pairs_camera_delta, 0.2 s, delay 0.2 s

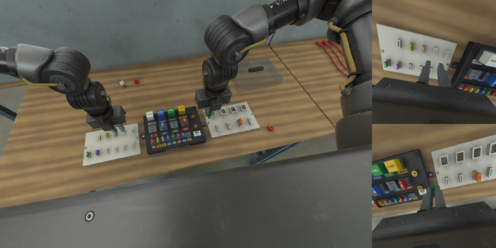R 90 -45 578, 0 48 88, 97 -20 10, 8. L -268 22 588, 1 48 88, 98 -20 10, 19. Base. Camera 602, 0 -48 -88

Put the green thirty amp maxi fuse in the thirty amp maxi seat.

R: position x=-100 y=+10 z=-5 rotation rx=+0.1 ry=-0.2 rz=+0.1 grip=-8 | L: position x=-74 y=+7 z=+20 rotation rx=+0.1 ry=-0.3 rz=+0.1 | base forward=+0 left=+0 turn_left=+0.0
